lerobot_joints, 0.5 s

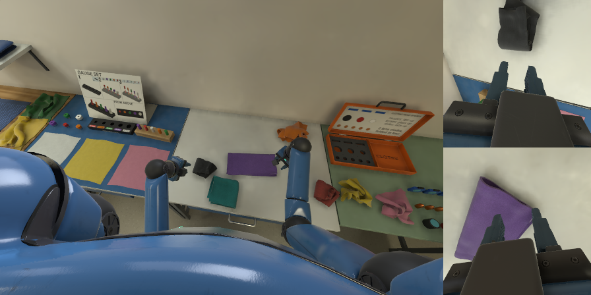R joints 3 12 90 5 -94 39, 538 -222 880, 14 8 -99, -65 -74 -15, 45. L joints 15 -20 129 16 -84 -121, 401 238 944, 47 -16 -87, -82 27 -50, 29. Torso joints 757. Base. Head 10 58. Camera 98 12 1668, 52 9 -85, 17 -98 0
{"right_j1.pos": 3.3, "right_j2.pos": 11.7, "right_j3.pos": 89.8, "right_j4.pos": 5.2, "right_j5.pos": -93.9, "right_j6.pos": 38.9, "right_grip.pos": 47, "left_j1.pos": 15.3, "left_j2.pos": -20.0, "left_j3.pos": 129.4, "left_j4.pos": 16.3, "left_j5.pos": -83.9, "left_j6.pos": -121.5, "left_grip.pos": 31, "t1.pos": 756.8, "forward.pos": 0.0, "left.pos": 0.0, "turn_left.pos": 0.0, "pan.pos": 10.0, "tilt.pos": 58.0}

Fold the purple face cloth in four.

{"right_j1.pos": 2.8, "right_j2.pos": 15.8, "right_j3.pos": 83.2, "right_j4.pos": 5.7, "right_j5.pos": -95.2, "right_j6.pos": 21.7, "right_grip.pos": 47, "left_j1.pos": 15.3, "left_j2.pos": -20.0, "left_j3.pos": 129.4, "left_j4.pos": 16.3, "left_j5.pos": -84.0, "left_j6.pos": -121.5, "left_grip.pos": 31, "t1.pos": 756.8, "forward.pos": 0.2, "left.pos": 0.1, "turn_left.pos": 0.0, "pan.pos": 10.1, "tilt.pos": 58.0}
